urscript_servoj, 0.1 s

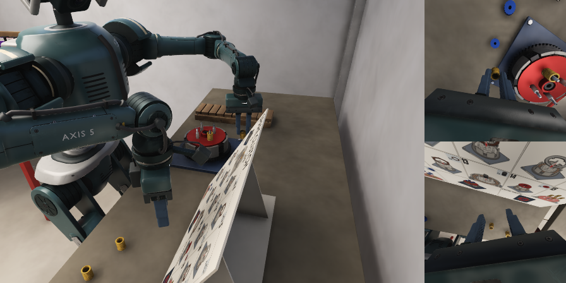R joints 112 62 -113 120 97 -82 28, 386 -259 137, -1 -1 -100, 47 -88 0, 45. L joints 82 43 -86 103 84 -90 -15, 457 178 92, 1 0 -100, -97 -26 0, 19. Torso joints 417. Base. Camera 607 -600 531, -27 81 -52, 95 30 -3
servoj([1.9495, 1.0757, -1.9722, 2.0966, 1.6962, -1.4360, 0.4824]) # right
rq_move(150) # right
servoj([1.4353, 0.7566, -1.4981, 1.7990, 1.4683, -1.5666, -0.2699]) # left
rq_move(212) # left
set_torso([0.417])
set_base([0.000, 0.000, 0.0000])

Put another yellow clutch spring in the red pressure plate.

servoj([1.4711, 0.8139, -1.4573, 1.9808, 1.5274, -1.6325, -0.1472]) # left
rq_move(252) # left
